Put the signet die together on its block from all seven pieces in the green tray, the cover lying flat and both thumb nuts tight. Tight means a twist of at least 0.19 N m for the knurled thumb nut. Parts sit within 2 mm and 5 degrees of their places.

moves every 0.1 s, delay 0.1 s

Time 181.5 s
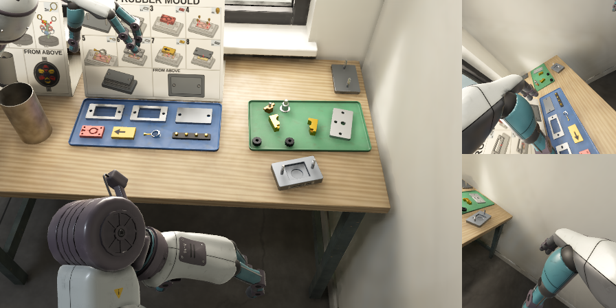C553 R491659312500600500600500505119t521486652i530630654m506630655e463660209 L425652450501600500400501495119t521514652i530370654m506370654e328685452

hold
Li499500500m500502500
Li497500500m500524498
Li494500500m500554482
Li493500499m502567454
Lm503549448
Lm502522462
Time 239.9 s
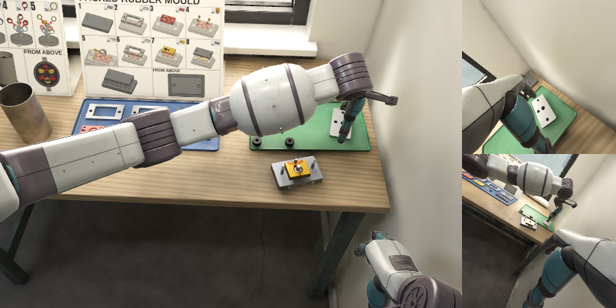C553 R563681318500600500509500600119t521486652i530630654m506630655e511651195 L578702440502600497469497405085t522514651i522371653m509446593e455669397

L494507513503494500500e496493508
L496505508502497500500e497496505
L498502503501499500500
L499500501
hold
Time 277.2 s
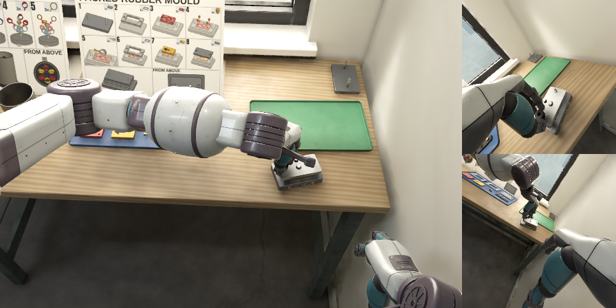C553 R563680318500600500509500600119t521486652i530630654m506630655e511651195 L534706405503600499471499404018t521462654i534423655m509423655e416672413

L500500500501501501500t501492497i499504498m500504497
L499500500501513501500t501490496i499505498m500505497
L499499500501526501500t501489497m500506498
L499499501500539501500
L499499501499547500500t501489497i499506498
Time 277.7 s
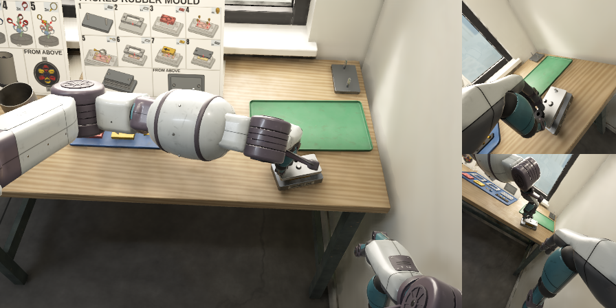C553 R563680318500600500509500600119t521486652i530630654m506630655e511651195 L534707404501600500453501412015t522460652i534424654m509423654e409664419

L499499501499550500500m499506498e463440529
L499498501499549499500
L500498500498548499500
L500498500498545500500e495438515
L500498501498538499500e503447510
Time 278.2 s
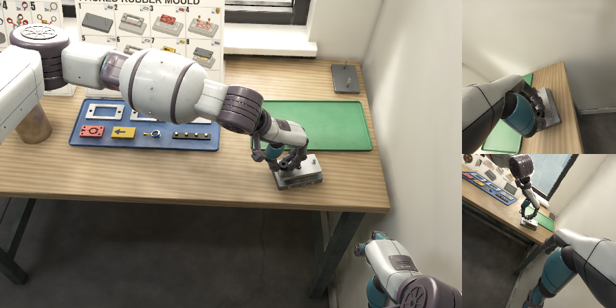C553 R563680318500600500509500600119t521486652i530630654m506630655e511651195 L534707405500600501402500479015t521459652i534424654m508424654e397635430

L500497502498531499500e504463506
L500498502498529499500
L501498501498530500500
L501498501499531500500
L501498500499531500500
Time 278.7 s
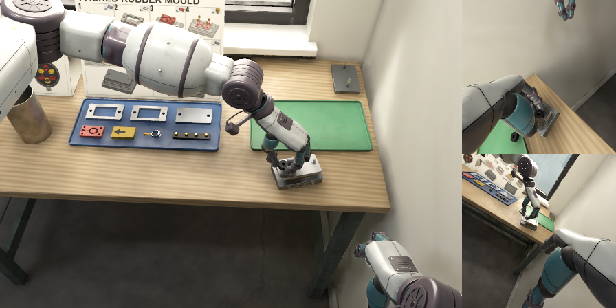C553 R563680318500600500509500600119t521486652i530630654m506630655e511651195 L534707405501600500409501540015t522459652i534424654m508424654e400631431

L500498501499534501500
L501498501499540501500
L501499500500545501500e540540483
L501499499500548501500
L501499499500549502500t499490497i499507498
